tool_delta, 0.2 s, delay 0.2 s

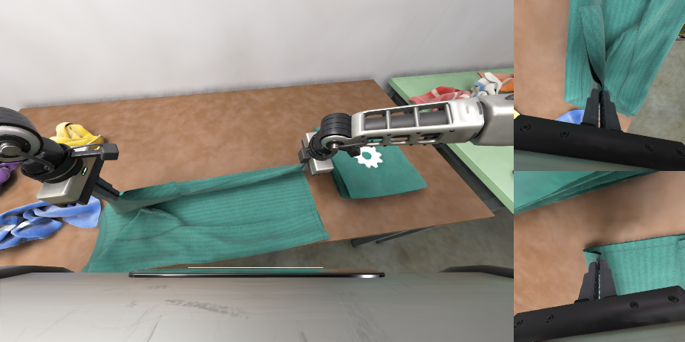R 159 464 310, -3 97 23, 15 23 -96, 4. L -352 382 170, -1 100 1, 14 1 -99, 5. Base. Head 0 58. Camera 1336, 0 85 53, 100 0 0

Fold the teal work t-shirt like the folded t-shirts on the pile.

R500528517523501500502 L500556563511500500502 B500500500 E500500
